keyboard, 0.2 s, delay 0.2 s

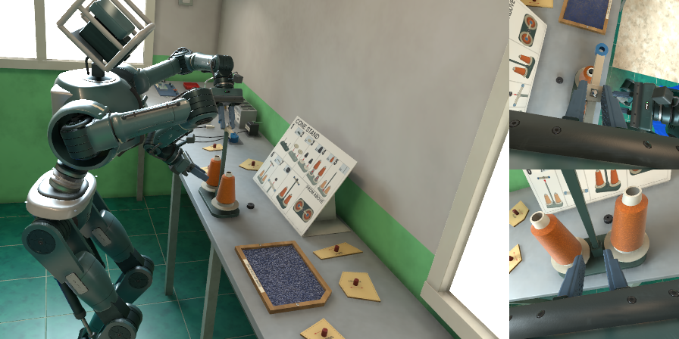R -76 746 1527, 75 59 30, 37 1 -93, 28. L -13 568 1553, 20 82 -54, -93 -1 -36, 21. Base. Camera 861, 6 42 91, 99 -13 0

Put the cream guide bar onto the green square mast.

L> z17
